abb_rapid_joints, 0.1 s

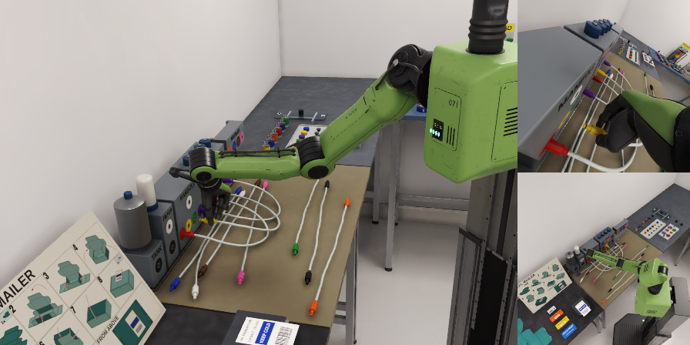R joints 28 32 68 -109 115, 473 -500 942, 14 5 -99, -67 -73 -13, 8, tips 14 34 124, 25 58 125, 7 57 125, -10 43 56. Torso joints 829. Base. Camera 828 803 1720, -32 -84 -43, -92 38 -6
MoveAbsJ [27.6,32.3,68.0,-109.3,115.5], vmax, fine, tool0;
g_MoveTo 8.2;
Set_thumb [14.1,34.2,124.0];
Set_index [24.5,57.7,125.3];
Set_middle [6.6,57.2,125.0];
Set_ring [-9.8,42.8,55.9];
Set_torso [828.5];
Set_base [0.0,0.0,0.0];

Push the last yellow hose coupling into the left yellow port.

MoveAbsJ [31.7,31.6,57.9,-103.3,116.6], vmax, fine, tool0;
g_MoveTo 0.0;
Set_thumb [17.1,55.0,116.1];
Set_index [22.1,47.0,121.3];
Set_middle [5.8,48.1,120.8];
Set_ring [-9.8,42.8,55.8];
Set_base [0.1,0.0,0.0];
